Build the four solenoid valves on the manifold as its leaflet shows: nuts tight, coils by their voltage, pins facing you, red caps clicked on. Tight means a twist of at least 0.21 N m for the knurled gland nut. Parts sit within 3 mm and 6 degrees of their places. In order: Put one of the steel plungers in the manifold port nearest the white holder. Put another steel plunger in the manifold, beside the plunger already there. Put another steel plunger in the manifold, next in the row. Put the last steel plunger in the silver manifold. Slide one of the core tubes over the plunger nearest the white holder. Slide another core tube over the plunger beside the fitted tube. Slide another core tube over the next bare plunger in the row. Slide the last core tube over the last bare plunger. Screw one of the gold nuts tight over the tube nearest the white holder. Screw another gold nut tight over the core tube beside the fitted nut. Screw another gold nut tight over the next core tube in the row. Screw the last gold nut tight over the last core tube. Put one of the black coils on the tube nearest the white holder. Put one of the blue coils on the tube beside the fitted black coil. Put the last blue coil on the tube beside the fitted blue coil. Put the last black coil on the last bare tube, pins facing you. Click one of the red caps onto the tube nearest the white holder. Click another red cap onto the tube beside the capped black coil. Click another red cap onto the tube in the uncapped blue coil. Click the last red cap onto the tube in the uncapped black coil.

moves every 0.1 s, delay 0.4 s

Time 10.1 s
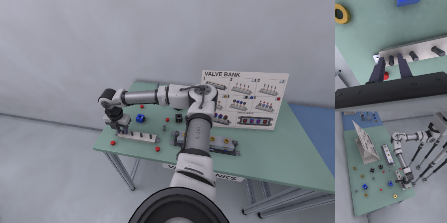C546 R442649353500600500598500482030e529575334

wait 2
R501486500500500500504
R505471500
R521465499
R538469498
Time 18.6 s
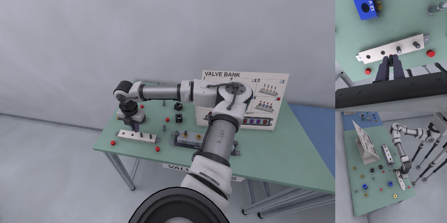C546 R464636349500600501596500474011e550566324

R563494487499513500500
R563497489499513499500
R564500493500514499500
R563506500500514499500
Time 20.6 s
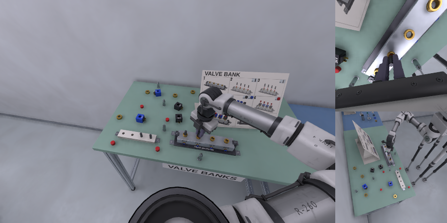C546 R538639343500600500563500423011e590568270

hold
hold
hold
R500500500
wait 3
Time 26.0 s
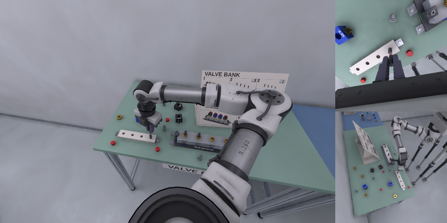C546 R483633345499600501586501449011e566564311

R566497491
R566502494
R566509500
R562515505
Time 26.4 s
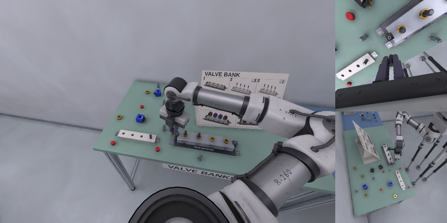C546 R510628339499600500586501449011e584562286

R551518507
R537517507
R520510505
hold
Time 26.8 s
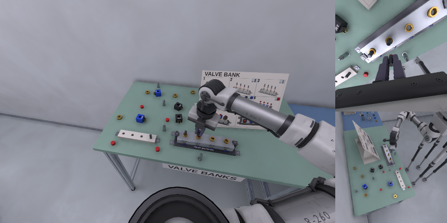C546 R538628337499600500586501449011e591565264

hold
R499500500
hold
R499502501
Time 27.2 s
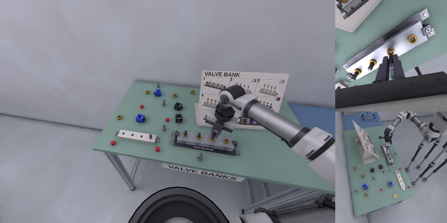C546 R555635340499600500586500449011e593569258

R499504501
R499508501
R499510500
R500511500
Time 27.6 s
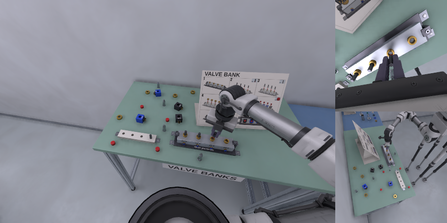C546 R555635340500600500586500449011e593569258

R500510500
hold
hold
R500500500
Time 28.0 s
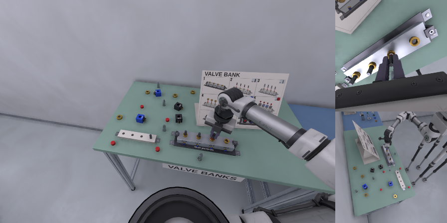C546 R554638340500600500586500449011e593570259

hold
R500500500500500500515
hold
hold
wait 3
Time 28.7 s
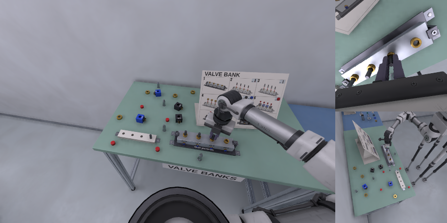C546 R554641340500600500586500449011e593571259

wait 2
R499484500500500500504
R495469500
R476467501
R454475503
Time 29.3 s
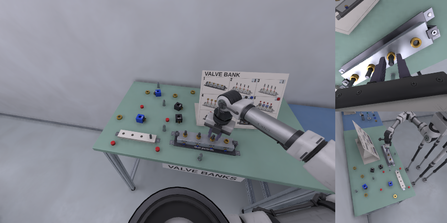C546 R554640340500600500586500449026e593571259

R441485505
R436494505
R434501504
R434505505
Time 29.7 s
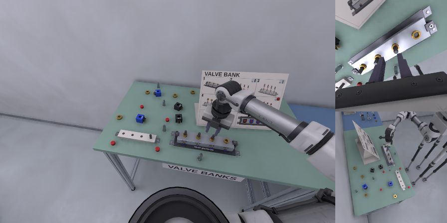C546 R547630341500600500586500449030e592566261

R435509506
R435512507
R435514507e466507554
R437515507e463510551
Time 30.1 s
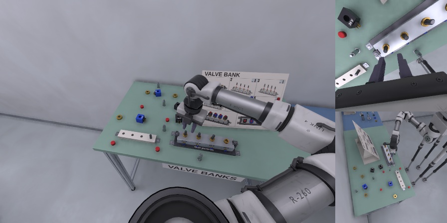C546 R520627342500600500586500449030e587562278

R448513506
R461510504
R479505502
R492501501
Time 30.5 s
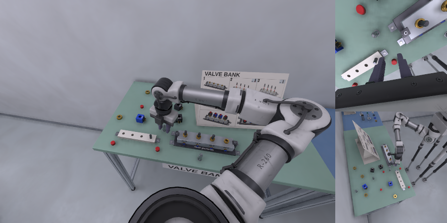C546 R493632345500600500586500449030e575563301

hold
R500500500
R501503500
R501514500
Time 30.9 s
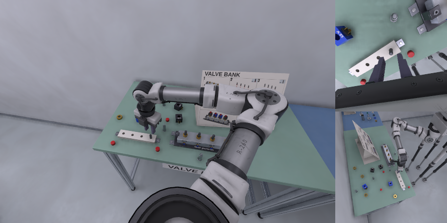C546 R479636347500600500586500449030e563565315

R500527500
R500532499
R500529499
R500517499
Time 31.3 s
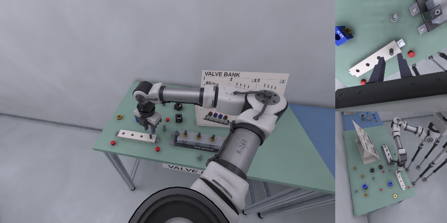C546 R479637347500600500586500449030e563566315

R500506500
hold
R500500500500500500477
hold
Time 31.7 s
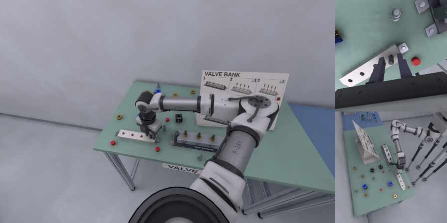C546 R479649346500600500586500449030e562571316

hold
hold
hold
hold
hold
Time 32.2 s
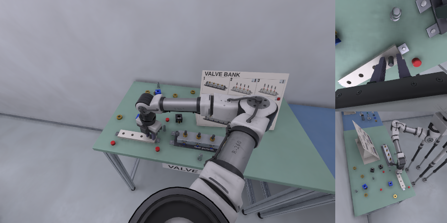C546 R479650346500600500586500449019e562572316

R500500500500500500504
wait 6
R501485500
R505471499
R522467494
R539471488
R551476485500500500500
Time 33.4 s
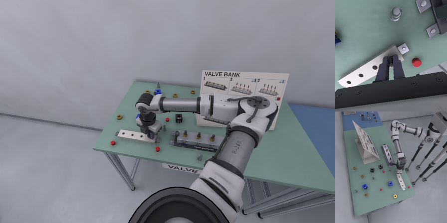C546 R479649346500600500586500449011e562572316

R556481484
R558485485
R558487486
R558488487
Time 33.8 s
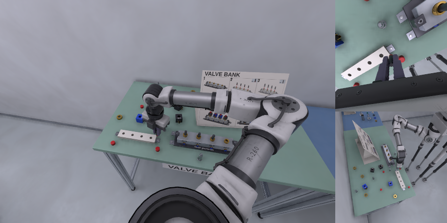C546 R490636343499600500586501449011e570565308

R559490488e520503445
R560493491e516505447
R561496493
R561500496
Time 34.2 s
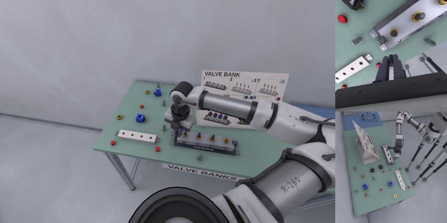C546 R515630337499600500586501449011e584562284

R561504499
R559510504
R556515507
R545517509
